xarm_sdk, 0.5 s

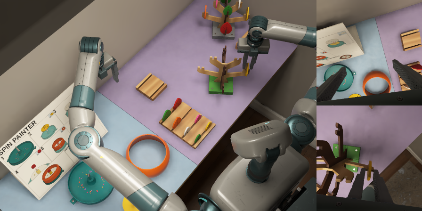R 486 -505 164, 0 0 -100, -73 -68 0, 22. L 749 101 307, 0 0 -100, 0 -100 0, 128. Camera -81 495 1636, 40 -33 -86, -67 -75 -3
right.set_servo_cartesian([485.6, -505.1, 163.5, 179.9, -0.2, -47.0])
right.set_gripper_position(146)
left.set_servo_cartesian([748.7, 101.3, 306.6, 180.0, 0.1, 0.0])
left.set_gripper_position(850)

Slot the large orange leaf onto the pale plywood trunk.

right.set_servo_cartesian([485.4, -505.4, 180.0, 180.1, -0.1, -47.0])
right.set_gripper_position(148)
left.set_servo_cartesian([748.6, 101.1, 306.8, 180.0, 0.0, 0.0])
